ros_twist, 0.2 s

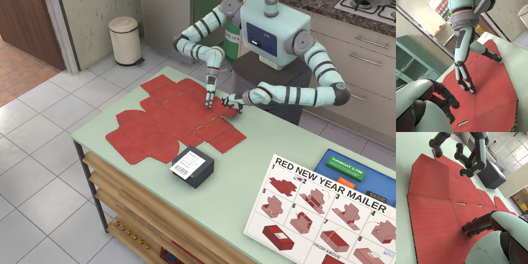R 491 25 12, 4 2 -100, 84 55 4, 81, tips 13 -11 103, 18 89 104, 3 90 105. L 504 157 48, 9 -22 -97, -39 89 -24, 29, tips 13 -11 91, 13 -67 91, 5 -37 63. Base. Camera 1414 921 1102, -48 -51 -71, -73 68 1

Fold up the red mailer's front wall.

right_twist: {linear: {x: 0.001, y: -0.002, z: 0.000}, angular: {x: 0.00, y: 0.00, z: 0.00}}
right_gripper: {position: 0.074}
right_thumb: {thumb_x: 0.003, thumb_y: 0.005, thumb_z: 0.000}
right_index: {index_x: 0.000, index_y: 0.000, index_z: 0.000}
right_middle: {middle_x: 0.000, middle_y: 0.000, middle_z: 0.000}
left_twist: {linear: {x: -0.002, y: 0.054, z: -0.040}, angular: {x: -0.07, y: -0.04, z: -0.01}}
left_gripper: {position: 0.026}
left_thumb: {thumb_x: 0.001, thumb_y: -0.004, thumb_z: -0.006}
left_index: {index_x: 0.000, index_y: 0.000, index_z: 0.000}
left_middle: {middle_x: 0.000, middle_y: 0.000, middle_z: 0.000}
cmd_vel: {linear: {x: 0.000, y: 0.000}, angular: {z: 0.00}}
